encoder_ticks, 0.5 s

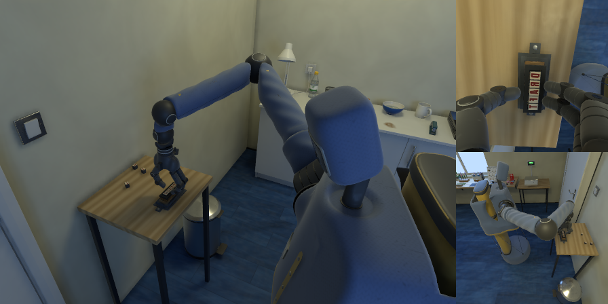R joints 130 58 -131 119 -76 14 -21, 639 -415 853, 0 0 -100, -97 24 0, 40, tips 0 -32 164, 15 31 166, -15 30 166. Torso joints 515. Base. Camera 216 491 1658, 16 -83 -54, -98 -21 2
3529,2712,554,3403,1189,2210,1810,40,0,-32,164,15,31,166,-15,30,166,515,0,0,2048

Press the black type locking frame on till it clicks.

3602,2729,575,3455,1149,2219,1842,59,0,-41,167,15,40,168,-15,41,169,515,0,0,2048
